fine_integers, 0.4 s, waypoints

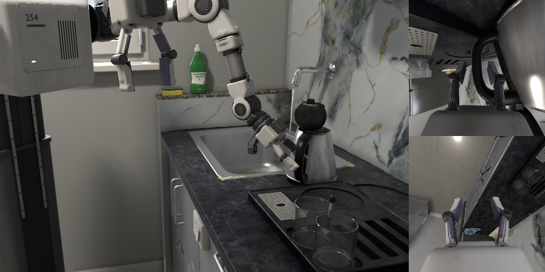R 670 -257 389, 11 0 -99, 33 94 3, 61. L 734 309 96, 76 -4 -64, 16 98 12, 45. Camera 1056 -725 470, -50 82 -27, 85 52 -1
67019,-25687,38906,5056,29917,213,6109,73362,30859,9635,2436,22581,590,4544

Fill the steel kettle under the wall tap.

67012,-25775,38879,5080,29953,171,6099,74337,30778,9035,3924,22400,1337,4308
